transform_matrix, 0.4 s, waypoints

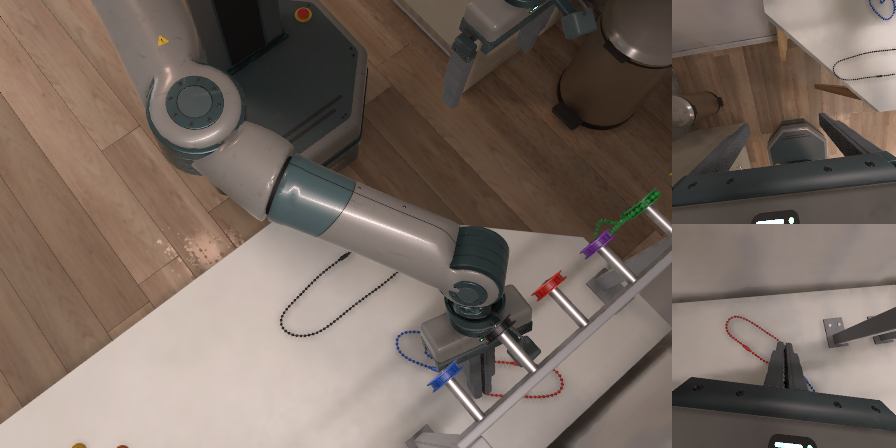R 913 -223 17, 45 -12 -88, -26 -96 0, 3. L 601 41 169, 0 0 -100, 0 -100 0, 128. Camera 834 -409 889, -25 19 -95, 63 78 -1
right matrix: 0.852 -0.265 0.451 0.913 -0.234 -0.964 -0.124 -0.223 0.468 0.000 -0.884 0.017; gripper: 0.003
left matrix: 1.000 -0.001 -0.002 0.601 -0.001 -1.000 0.001 0.041 -0.002 -0.001 -1.000 0.169; gripper: 0.128

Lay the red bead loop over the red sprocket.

right matrix: 0.852 -0.265 0.453 0.876 -0.234 -0.964 -0.123 -0.204 0.469 -0.001 -0.883 0.121; gripper: 0.006
left matrix: 1.000 0.000 -0.001 0.601 0.000 -1.000 0.001 0.042 -0.001 -0.001 -1.000 0.169
